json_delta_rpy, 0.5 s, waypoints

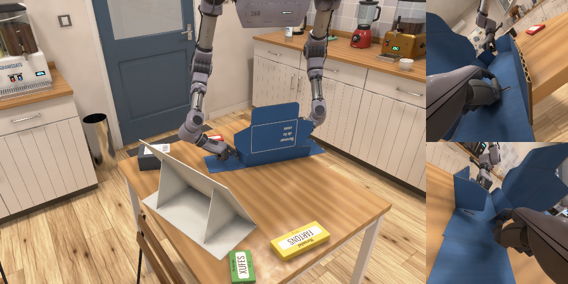R 226 -195 19, 3 28 -96, 10 95 28, 0, tips 32 78 95, 26 109 122, 5 41 64, -11 38 59, -27 36 55. L 96 105 -12, 17 -28 -94, -51 80 -33, 0, tips 33 -78 95, 26 -110 121, 5 -40 64, -11 -38 59, -27 -36 55. Base. Camera 1379 -161 810, -86 -6 -51, -5 100 -4

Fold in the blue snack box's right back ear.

{"right": {"position": {"x": -25.9, "y": 71.4, "z": -7.6}, "rotation": {"roll": 0.5, "pitch": 0.2, "yaw": -19.6}, "thumb": {"thumb_x": 0.4, "thumb_y": 0.0, "thumb_z": 0.4}, "index": {"index_x": 0.2, "index_y": 1.4, "index_z": -0.5}, "middle": {"middle_x": 0.0, "middle_y": 0.0, "middle_z": -0.1}, "ring": {"ring_x": 0.0, "ring_y": -0.1, "ring_z": -0.8}, "little": {"little_x": 0.3, "little_y": 0.1, "little_z": -0.1}}, "left": {"position": {"x": -3.0, "y": 3.9, "z": -9.6}, "rotation": {"roll": 2.8, "pitch": 1.0, "yaw": 0.0}, "thumb": {"thumb_x": 0.0, "thumb_y": -0.1, "thumb_z": 0.0}, "index": {"index_x": -3.0, "index_y": 26.8, "index_z": 5.6}, "middle": {"middle_x": 0.0, "middle_y": 0.5, "middle_z": 0.4}, "ring": {"ring_x": 0.2, "ring_y": 0.0, "ring_z": -0.1}, "little": {"little_x": 0.3, "little_y": -0.1, "little_z": -0.1}}}
